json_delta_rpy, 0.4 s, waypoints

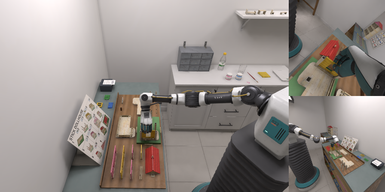R 405 -541 131, 4 11 -99, 41 90 11, 0, tips 17 43 121, 22 59 124, 4 58 122, -13 67 122, -28 69 109. Base. Camera 846 169 1119, -38 -67 -63, -87 49 0

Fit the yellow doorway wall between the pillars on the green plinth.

{"arm": {"position": {"x": 0.2, "y": -0.3, "z": -2.7}, "rotation": {"roll": 0.1, "pitch": 0.0, "yaw": 0.5}, "thumb": {"thumb_x": 0.6, "thumb_y": 7.1, "thumb_z": -2.7}, "index": {"index_x": -0.4, "index_y": -4.3, "index_z": -1.5}, "middle": {"middle_x": 0.1, "middle_y": -3.0, "middle_z": -1.5}, "ring": {"ring_x": 0.0, "ring_y": -0.1, "ring_z": 0.0}, "little": {"little_x": 0.1, "little_y": -0.1, "little_z": 0.0}}}
